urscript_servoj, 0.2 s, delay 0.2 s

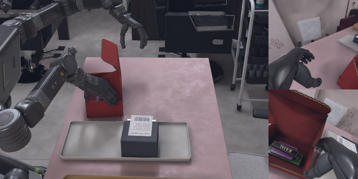R joints 102 50 -81 125 68 -72 79, 471 -96 88, -3 30 -95, 100 8 -1, 79, tips 15 0 125, 21 94 126, 4 93 125, -12 94 122, -27 94 107. L joints 105 60 -79 98 96 -56 37, 573 212 157, 0 -48 -88, -98 16 -9, 65, tips 15 -8 124, 21 -88 126, 4 -88 126, -12 -85 121, -27 -85 110. Torso joints 185. Base. Camera 710 -1306 908, -7 84 -54, 100 7 -3
servoj([1.7860, 0.8713, -1.4067, 2.1749, 1.1849, -1.2632, 1.3863]) # right
rq_move(46) # right
set_thumb([0.015, 0.000, 0.125]) # right
set_index([0.021, 0.094, 0.126]) # right
set_middle([0.004, 0.093, 0.125]) # right
set_ring([-0.012, 0.094, 0.122]) # right
set_little([-0.027, 0.094, 0.107]) # right
servoj([1.8375, 1.0548, -1.3828, 1.7020, 1.6784, -0.9780, 0.6527]) # left
rq_move(84) # left
set_thumb([0.015, -0.008, 0.124]) # left
set_index([0.021, -0.088, 0.126]) # left
set_middle([0.004, -0.088, 0.126]) # left
set_ring([-0.012, -0.085, 0.121]) # left
set_little([-0.027, -0.085, 0.110]) # left
set_torso([0.185])
set_base([0.000, 0.000, 0.0000])

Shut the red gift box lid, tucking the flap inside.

servoj([1.7627, 0.8673, -1.4287, 2.1812, 1.1534, -1.2566, 1.3968]) # right
rq_move(40) # right
set_thumb([0.013, 0.000, 0.124]) # right
set_index([0.021, 0.099, 0.125]) # right
set_little([-0.027, 0.095, 0.107]) # right
servoj([1.8730, 0.9901, -1.4256, 1.7586, 1.5932, -0.9504, 0.7990]) # left
rq_move(110) # left
set_thumb([0.015, -0.011, 0.124]) # left
set_index([0.021, -0.083, 0.125]) # left
set_middle([0.004, -0.082, 0.125]) # left
set_ring([-0.012, -0.083, 0.121]) # left
set_little([-0.028, -0.084, 0.109]) # left
set_torso([0.184])
set_base([0.000, 0.000, 0.0001])
